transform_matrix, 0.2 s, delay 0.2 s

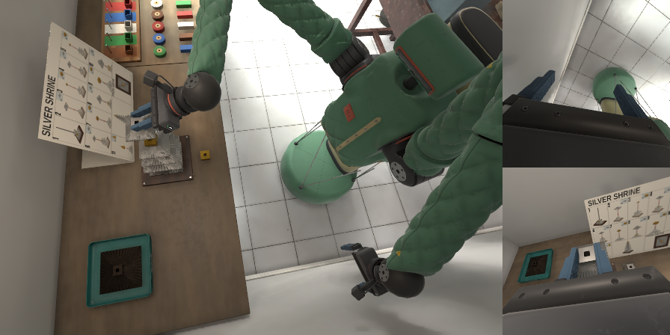R 896 -144 320, 86 -19 -47, -22 -98 0, 29. L 440 455 130, 0 0 -100, 0 -100 0, 110. Base. Camera 772 230 880, -19 -25 -95, -92 38 9
right matrix: 0.456 -0.222 0.862 0.896 -0.107 -0.975 -0.194 -0.144 0.883 -0.003 -0.469 0.320; gripper: 0.029
left matrix: 1.000 -0.001 -0.002 0.440 -0.001 -1.000 0.002 0.455 -0.002 -0.002 -1.000 0.130; gripper: 0.110
base: 0.000 0.000 0.000

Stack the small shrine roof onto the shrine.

right matrix: 0.455 -0.222 0.862 0.895 -0.108 -0.975 -0.194 -0.144 0.884 -0.004 -0.468 0.272; gripper: 0.000
left matrix: 1.000 -0.001 -0.002 0.440 -0.001 -1.000 0.002 0.455 -0.002 -0.002 -1.000 0.131
